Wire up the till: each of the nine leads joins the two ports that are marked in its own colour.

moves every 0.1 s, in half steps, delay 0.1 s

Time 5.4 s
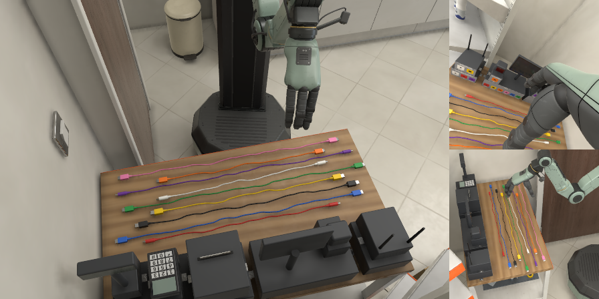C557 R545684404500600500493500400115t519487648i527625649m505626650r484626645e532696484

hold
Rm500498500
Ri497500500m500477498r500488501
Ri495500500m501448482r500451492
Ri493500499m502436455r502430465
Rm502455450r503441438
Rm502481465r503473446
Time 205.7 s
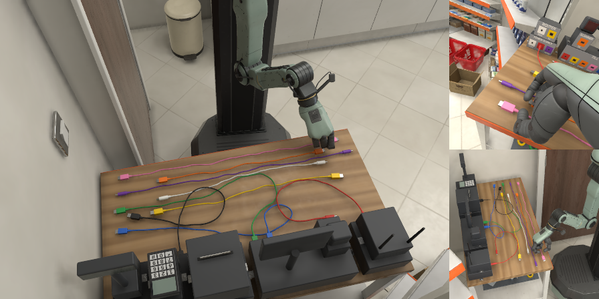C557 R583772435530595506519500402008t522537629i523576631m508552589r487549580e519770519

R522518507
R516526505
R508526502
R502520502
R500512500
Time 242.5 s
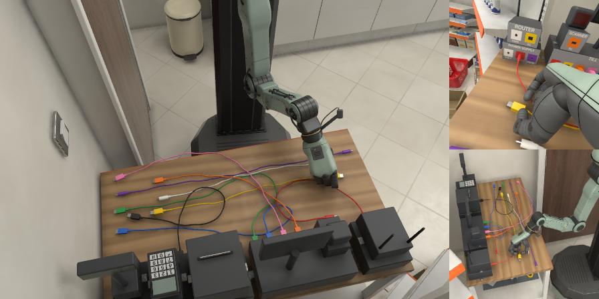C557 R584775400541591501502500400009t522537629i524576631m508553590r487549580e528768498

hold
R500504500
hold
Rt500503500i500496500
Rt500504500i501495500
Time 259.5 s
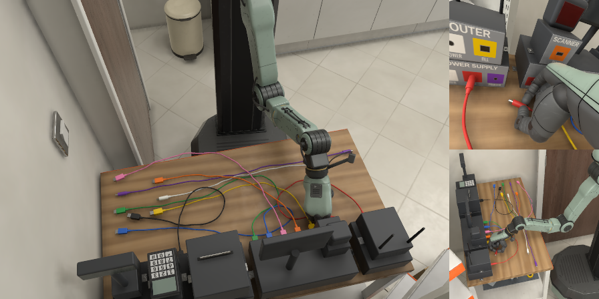C557 R575778364530595489474497403000t523542629i525566631m508552580r487548571e535759475

Rm500501498r500502498
R502512496
R502502502506504500500
R500492510504510500500m500501499r499502499
R499486514502520502500
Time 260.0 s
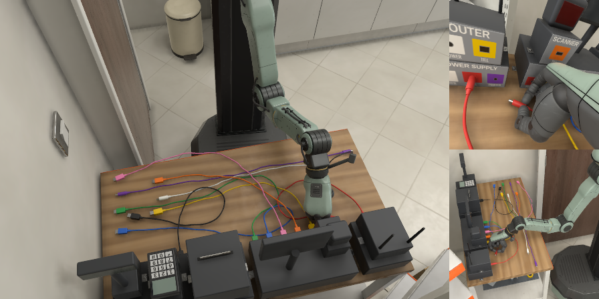C557 R575778364530595490472499404000t523543629i525566632m508554577r487550568e535759475

R497484514500530502500t501508496i502492495
R496486512498534500500t500507497
R496490510498534502500t501508496
R496492508498534502500t500510495i501490494
R494492508498536502500t501511495
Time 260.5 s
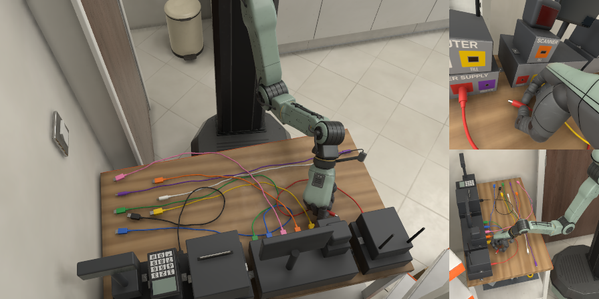C557 R574774367525595481446497416000t523543629i525567632m508554576r486552567e539759477

R492492508498536502500t501512494i503488493
R494492506498534504500
R494494502498534504500i502488493
R492496500498536504500
R492496496498536502500
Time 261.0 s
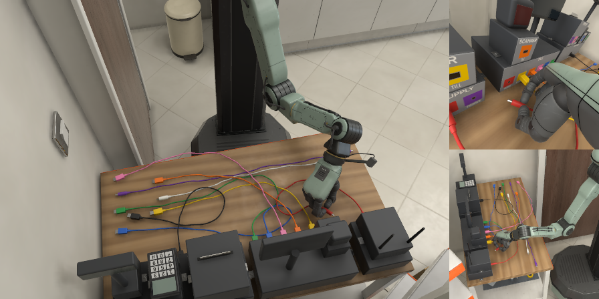C557 R571772369514595472421494439000t522543629i526567632m508554576r486552567e544757475

R492498494498534502500
R494500490500534504500
R496502488500534504500t502510495i502490493
R499500486500532504500t502509496i502491494
R499500486500528504500t502510495i502490494
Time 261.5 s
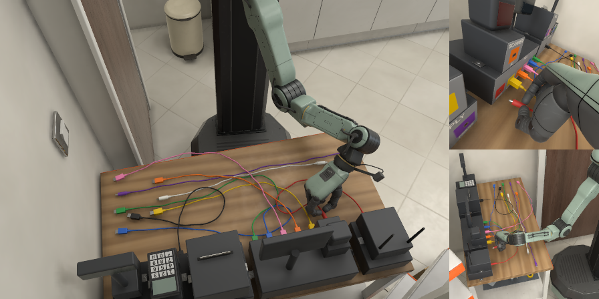C557 R569772366502595468406491468000t522543629i524567632m508554576r486552567e551751468

R501500478500520502500t501507497i501493496
R501500474500510500500t501508496i502492495
R501500482500504500500t501507497
Rt501506497i501494496
hold
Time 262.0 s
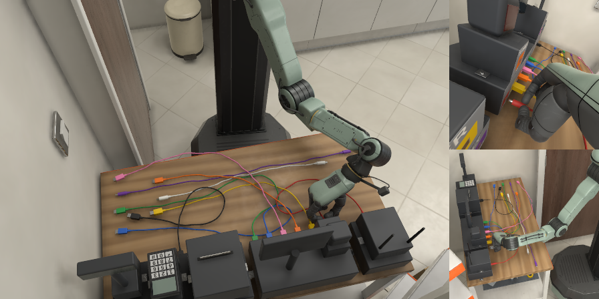C557 R569772361496595468402489481000t522543629i525567632m508554576r486552567e556743460

hold
hold
Ri501493496
R500498498498496506500
R502496498498494512500
R504498496498496510500
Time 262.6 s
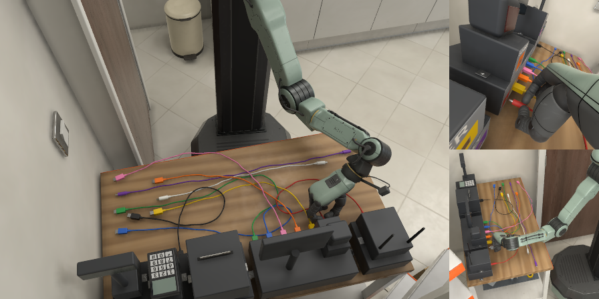C557 R569772361495594467403488480000t522543629i524567632m508554576r486552567e556743461

R502500494
R500500492
R500500492
R500500494
R502500492
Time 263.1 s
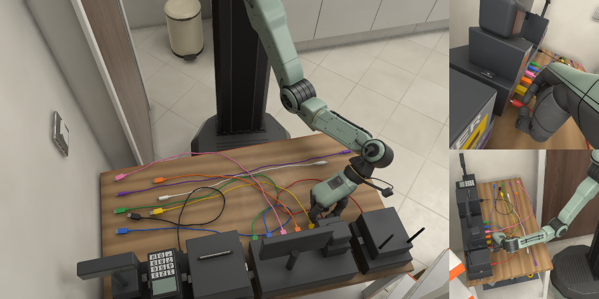C557 R569772359491594467404483478000t522543629i524567632m508554576r486552567e557742460

Rt502507497i502492496
Rt502509496i502491495
Rt502510495i502490494
Rt502511495i502488493
Rt503515493i503485491r500500501
R500500498500498500500t505523487i505478485m500499501r500499501
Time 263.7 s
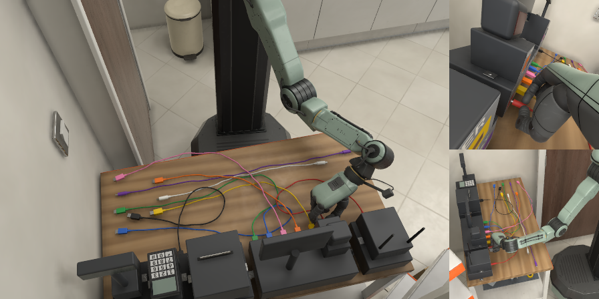C557 R569772358491594466404483478000t522543629i524567632m508554576r486552567e557742459

R500500496t505527483i506474481
R502500492i506473480
R504500488m500501499
R505500486r500501499
R505500486
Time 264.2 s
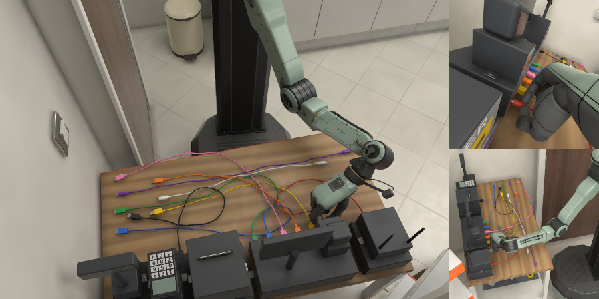C557 R570772358491594466404483477000t521544629i525567632m508554576r486551568e558741459

R505500484
R507500482500498498500
hold
hold
R504500490t505521488i505479486
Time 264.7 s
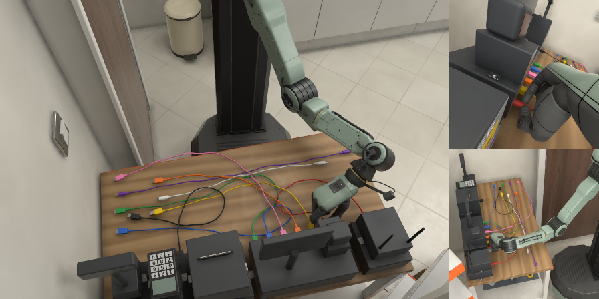C557 R570772357492594467404484477000t520544629i524567632m508554576r486552567e558740458

R502500496t502507497i502492496
Rt500499500i501500500
R502500496i500501500
Rt500499500
Rt500499500i499501500
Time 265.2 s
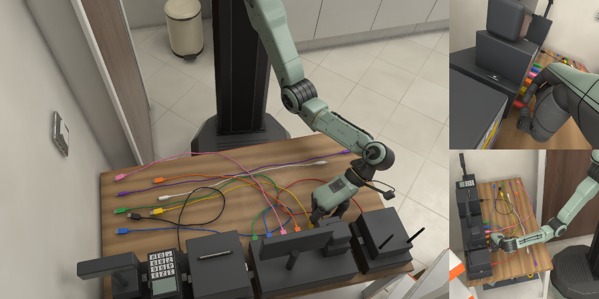C557 R570771356492594466404484477000t520543629i525568633m508554576r486552567e558741458

Rt500496500i499503500
Rt501494500i499507499m500499504r500498503
Rt502496500i500506498m500498508r501497507
Rt502500500i500504498m500498509r501497508
Rt501502500i500500499m500499508r500498507
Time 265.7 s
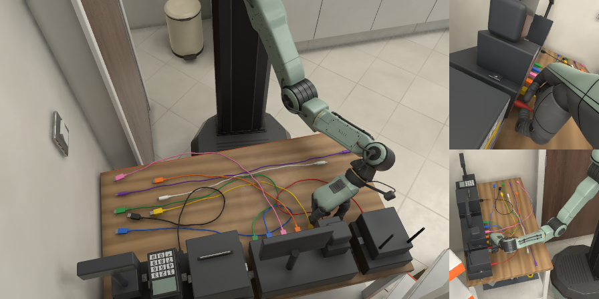C557 R570772356492594466404484477006t521538629i524574631m508553580r486550570e558740458

R498498504t501500500m500500506r500500505
R497482520m500500503r500500504
R495466538500496500500t500499500m500501502
R498462548500486498500
R500464552500478498500
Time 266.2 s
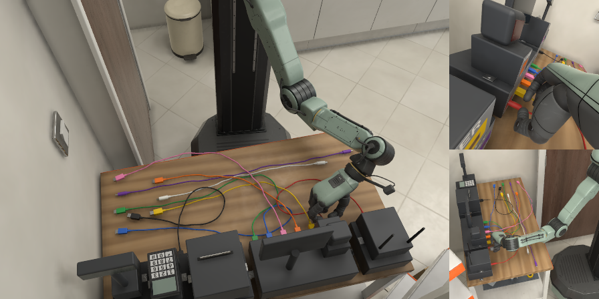C557 R570768360493594466404484475006t522538629i524575630m508552588r487548579e557743461

R504466554500472498500
R506470556500468496500
R510476556500466496500
R512478554500464496500
R512482552500464496500
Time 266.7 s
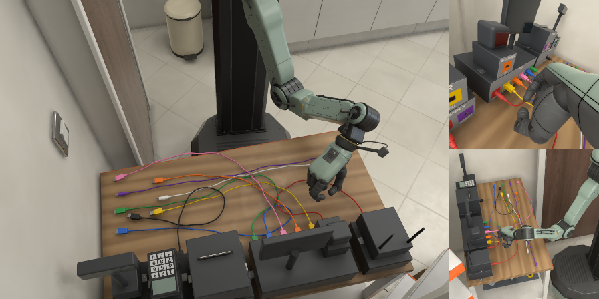C557 R572759375505594465414487450006t522538629i524575630m508553589r487548579e550755475

R512486552502464496500
R514490550502464496500
R516492547502466494500
R516494547502466494500
R516496545502464496500
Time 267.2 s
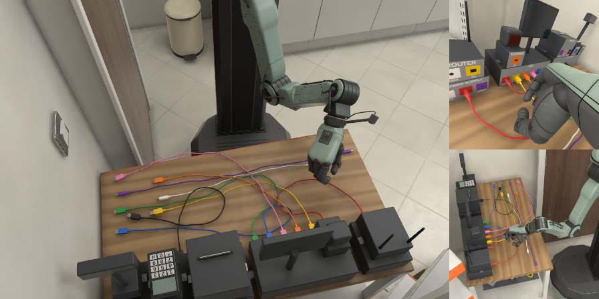C557 R576755390521593470435490424006t522538629i524574630m508553589r487548579e543762486

R518498545502464496500
R520500545504464496500
R520502547504464496500
R520504547504464496500
R520510545504464496500
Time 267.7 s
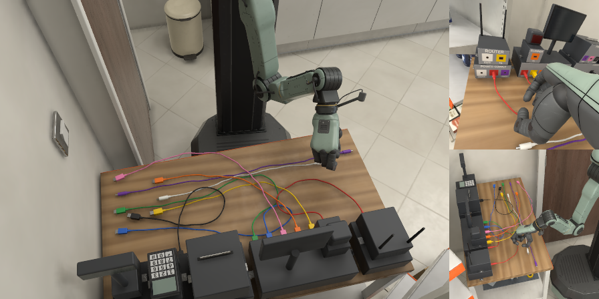C557 R582755403532593481465493407006t522538629i524574630m508553589r487548579e536766494

R522514545504464496500
R526520547504464496500
R528528547506466496500
R526536541506466496500
R521544531504468498500
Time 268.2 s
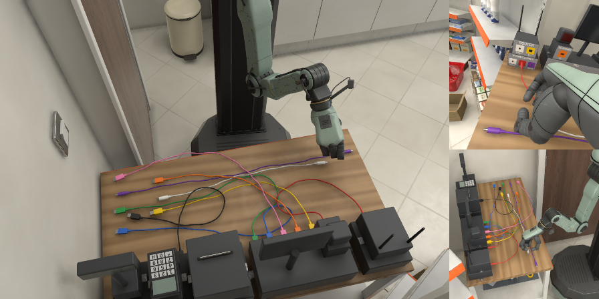C557 R589759417539592497498498400006t522538629i524574630m508553589r487548579e530768502

R517548521504474498500
R510548510502482498500
R504536504502490498500
R500516502
hold
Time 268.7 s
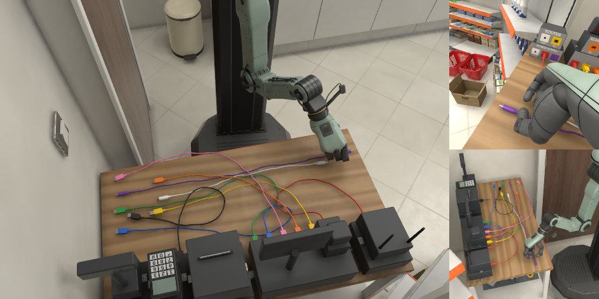C557 R593771423540591508519500402006t522538629i524574630m508553589r487548579e525769508

hold
hold
R514506503
R526514507
R524522507
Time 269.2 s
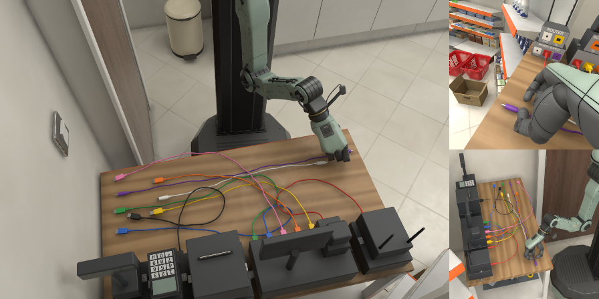C557 R595772423540591508520500402006t522538629i524574630m508553589r487548579e525769509

R518530505500498500500
R508528502
R502524500
hold
hold
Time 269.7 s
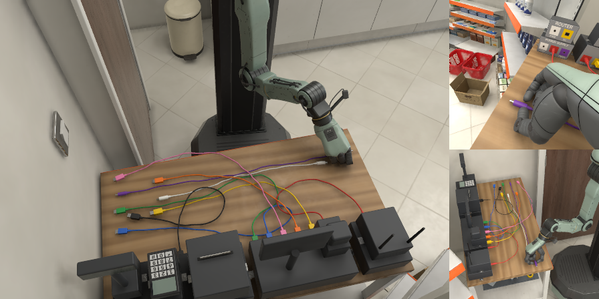C557 R599778424540591508520500402006t523539628i524574630m508553589r487548580e525770511

R500508500t499502500i500497500
Rt500504501i501495501
hold
Ri500495500
Rt499499500i500495500
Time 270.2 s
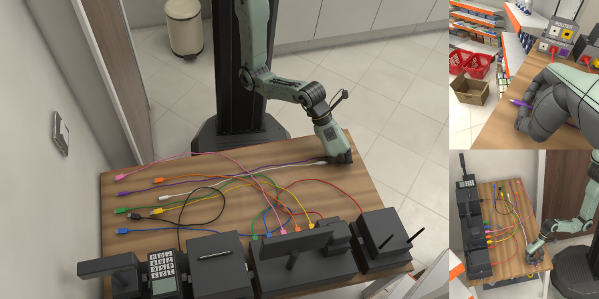C557 R598778424540591508520500402000t523542628i525570631m508553589r487548580e524770511

Rt499500499i500498499
Rt500504498i501495497m500500497r500500497
Rt500509496i501493495m500500496r500500496
hold
Rt500509497i501492497m500500496r500500497
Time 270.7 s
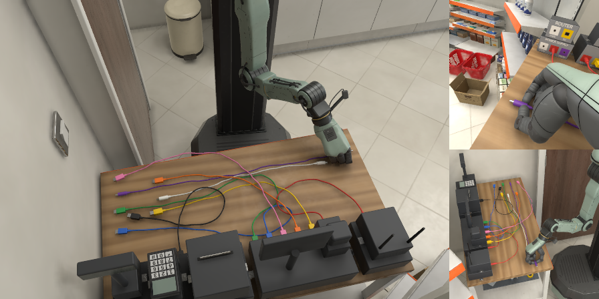C557 R599779424540591508520500402000t523543627i525567629m508553586r487548576e524770511

Rm500500496r500500497
Rm500500496r500500497
Rm500500496r500501497
R500494500500504500500t500509496m500500496r500501497
R500470498500508500500
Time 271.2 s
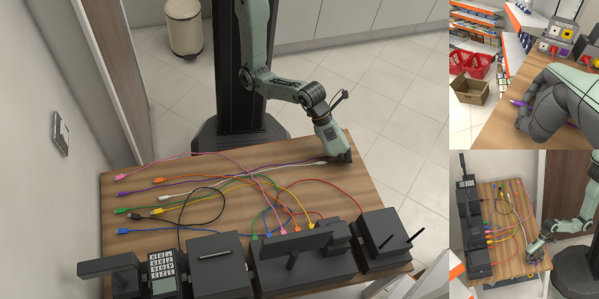C557 R598778424540591508520500402000t523543628i525567630m508553580r487549572e524770511

R498448494502516500500t501509496m500500497r500501497
R496438488504528502500t501505498i501495498m500501497
R495442478504534502500t501506498i501494498r500501498
R493452468504536500500t501507497i501493497r500502499
R490462460504536500500t501509496i502492495
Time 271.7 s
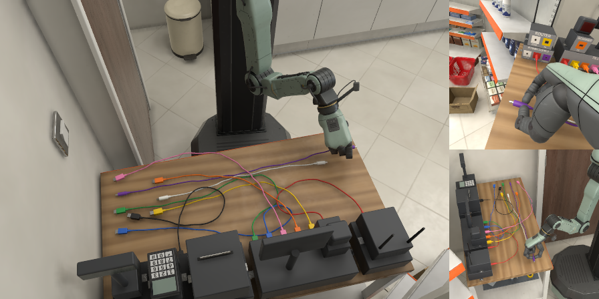C557 R597765420541591501497502400000t523543628i525567631m508554575r487551568e530768504

R488472458504536500500t501510496i502491495
R488482456504536500500t501510495
R490490456504536500500
R490494456504538500500t501509496i501492496
R490498454504538500500t501510495i501491495
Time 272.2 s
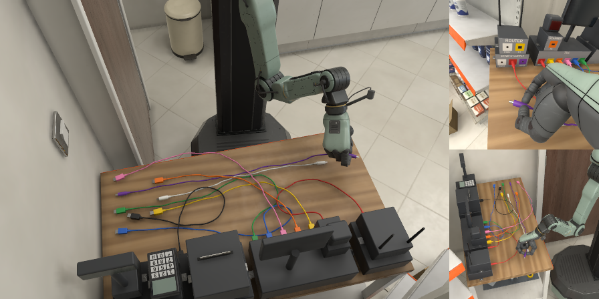C557 R594759408540591490463507407000t523543628i525567631m508554575r487552568e539765494

R492502454504536500500
R492504456502536500500
R492506458502536498500
R492510458502536498500
R492512456502536498500
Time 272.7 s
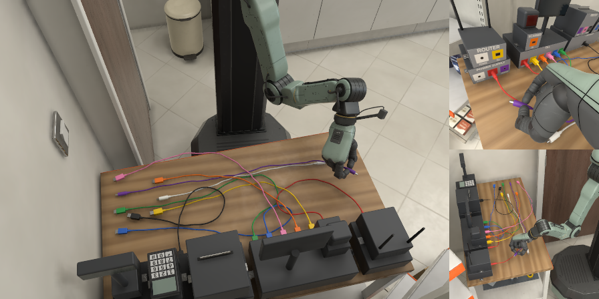C557 R592760395537591480433511426000t522543628i525567631m508554575r487552568e546761485

R494514456502536498500
R494516456502538498500
R496518454502538498500
R496522452502536498500
R498524450502536496500
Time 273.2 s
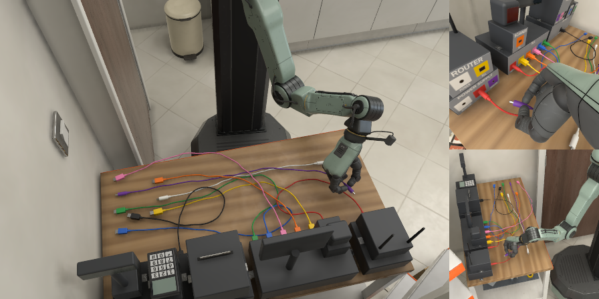C557 R590765382530591470412514454000t522543628i525567631m508554575r487552568e552755476

R500526448500534496500
R502528450500532496500
R504524452500526498500
R506518454500514498500
R505510466500506498500
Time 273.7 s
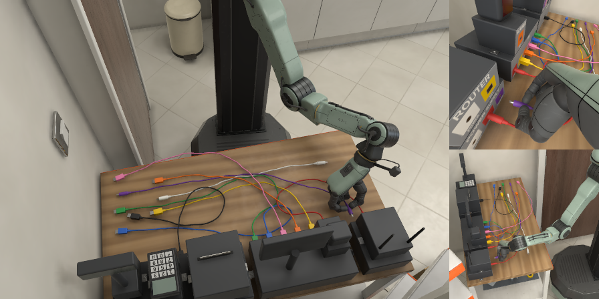C557 R590772368523590463403517481000t522543628i525567631m508554575r487552568e558746465

R501504486500502500500
Rt502509496i502493496
Rt502506498i501495498
Rt502505498i501496498
hold
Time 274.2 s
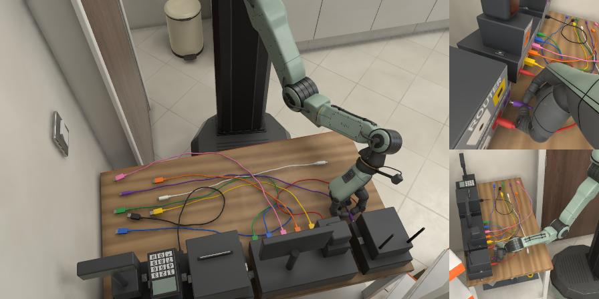C557 R590773365523590463403517483000t523543629i525567631m508554575r487552568e560743462

hold
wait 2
Rt501505497
R498498498500504500500t501506497
R496494498502508500500
R498496496502508500500
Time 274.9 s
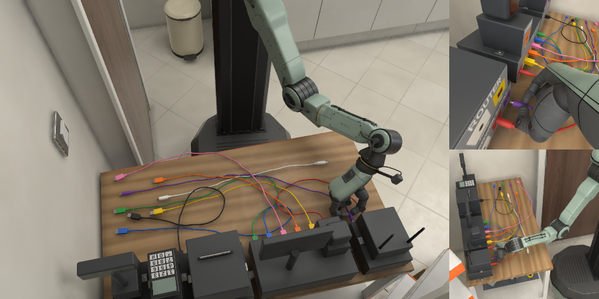C557 R590773364522590463403517484000t523543628i525567631m508554575r487552568e560743462

R502500494
R502500492500500500500
R502498492
R500498492
R500500492
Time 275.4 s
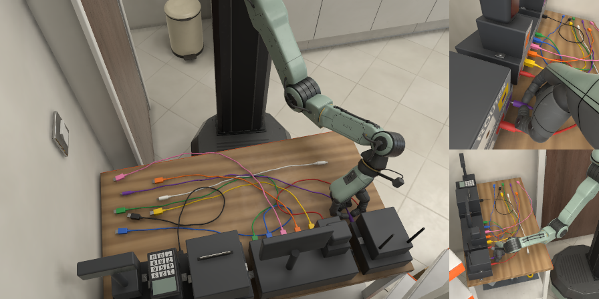C557 R590772363521590463402517487000t523543628i525567631m508554575r487552568e561740460

R502500494t502507497i501494497
Rt502508496i501492496
Rt502509496i501491496
Rt502510495i502490495
Rt503514493i503487493m500500501
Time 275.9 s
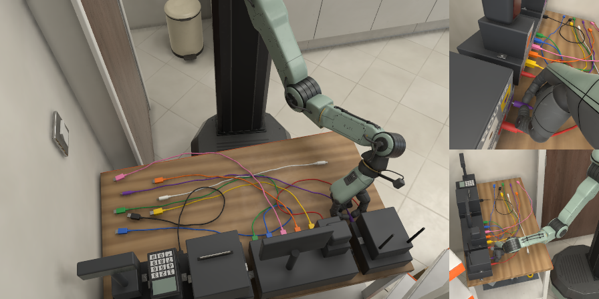C557 R590772362521590463402517487000t523543628i524567631m508554575r487552568e561740459

R500502496500502500500t504521487i504480487r500499501
R502502494t504525484i504476483r500499500
R504500492500502500500t504526484i503475482
R504500490
R503500486t506526484r500501500
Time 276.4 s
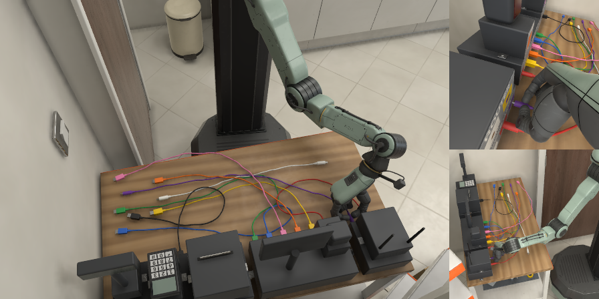C557 R591772362521590462402517488000t522544628i525567631m508554576r487551568e561739459

R503500484m500500499
R503500482
R503502482
Rt505525484i506474481
R503502486
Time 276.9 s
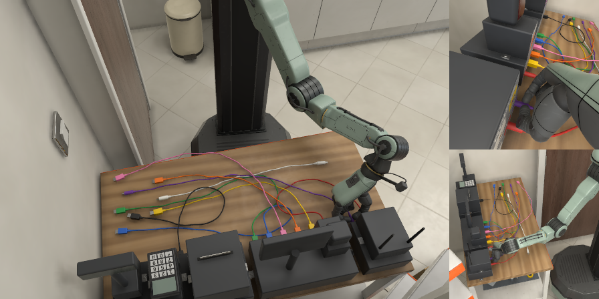C557 R591772360520590463402517489000t521545628i524568632m508554575r487552568e562737457

R503502486
hold
Rt504521488i505478486
R502502492t502508496i502491495
R502500496t500499500i500499500
Ri500501500
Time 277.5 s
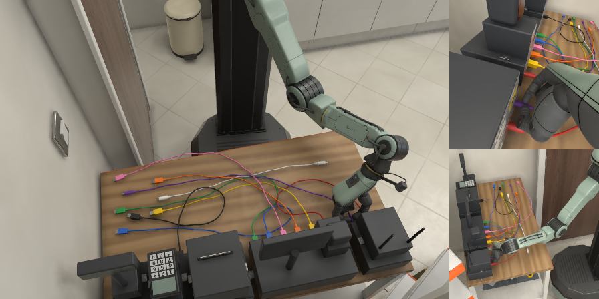C557 R591772360520590462402517489000t521544628i524568632m508554575r487552568e562737457

R502502498t500499500
Rt501499500i500501500
Rt500497500i499503500
Rt500495500i499504500
Rt500497500i500504500
Rt500499500m500500501r500499501
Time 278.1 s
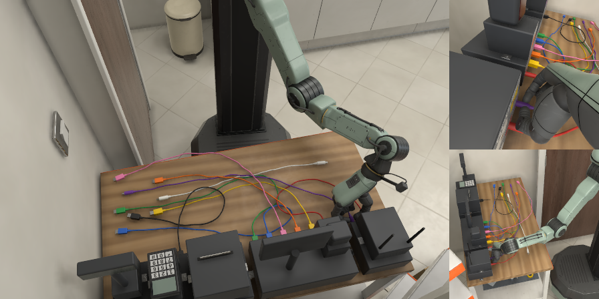C557 R592772360521590462402517488003t521541628i524572632m508554575r487552568e562737457

R498496502t501500500i500501499m500499507r500498505
R489486516t501497500i499503499m500498509r500499506
R477476535500498500500m500498509r500499506
R456472544500492502500t501498501i500502500m500500507r500499506
R436474542502484502500r500498505
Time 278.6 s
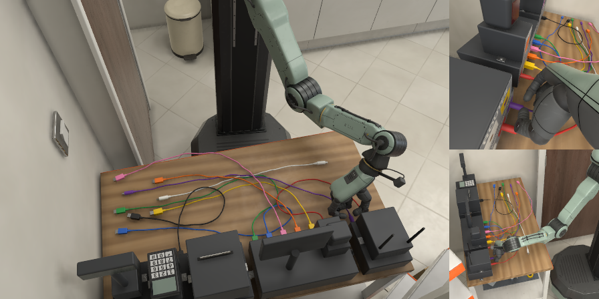C557 R589769363521590462402517488007t522537628i523576631m508552584r487550574e560741460

R419480539504480504500m500501503r500499504
R411484535506476506500
R405486532508472506500
R403488530508472508500
R403490528510470510500
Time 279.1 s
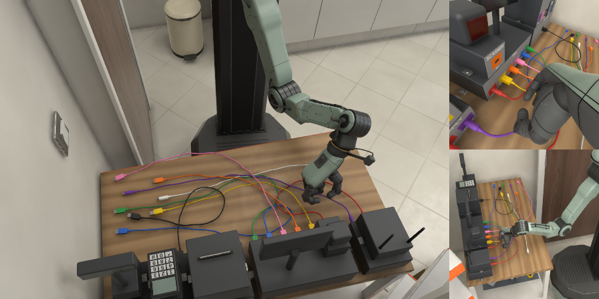C557 R568764375525592471406515469009t522537629i524577631m508553589r487549580e546753469

R405492526510468512500
R409494521510468512500
R413494519511470514500
R417494519511470516500
R419496517513470516500
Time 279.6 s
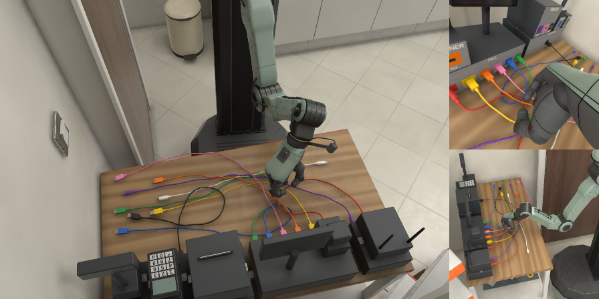C557 R542762382522597487418510443009t522537629i524577631m508553589r487549580e533759474

R423498517513470518500
R425496515511470518500
R426496513509472520500
R428498513509472522500
R431500515509472522500
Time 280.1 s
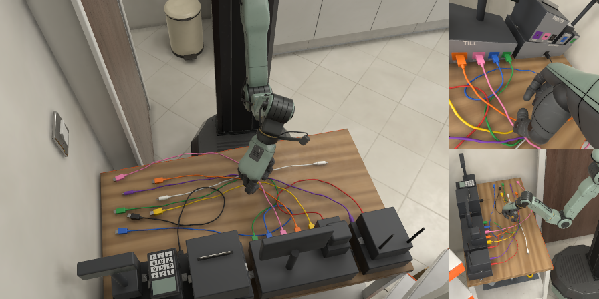C557 R520761387507600501436506423009t522537629i524577631m508553589r487549580e524760475

R433500515509474522500
R432498513507474524500
R432498511505474524500
R434500513505474524500
R434500513505474524500
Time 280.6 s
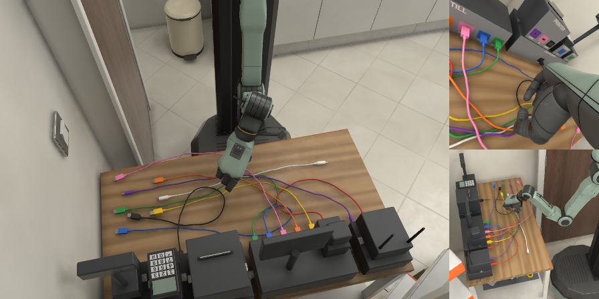C557 R500760391485599508458501409009t522537629i524577631m508553589r487549580e518762479

R434500511503474526500
R434502511503474526500
R434502513501476526500
R432502513499476526500
R432504513499476528500
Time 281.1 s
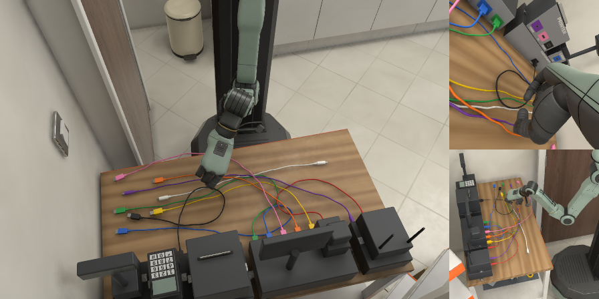C557 R480760395460592504482497402009t522537629i524577631m508553589r487549580e514764485

R428504511499476528500
R426506511497476526500
R424508513495478526500
R426510513495478526500
R430512511495480524500
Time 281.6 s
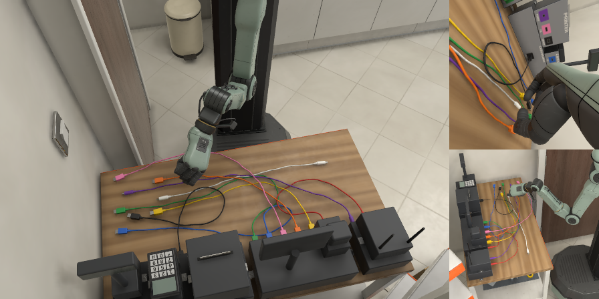C557 R459761397439579491506494400009t522537629i524577631m508553589r487549580e511767496

R442520508495486520500
R458526504497490514500
R478522503498494508500
hold
hold
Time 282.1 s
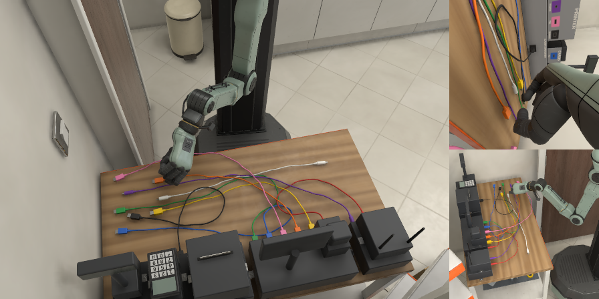C557 R445766399429568481520493402009t522537629i524577631m508553589r487549580e512769504

hold
hold
R486514499
R474530497
R472540495
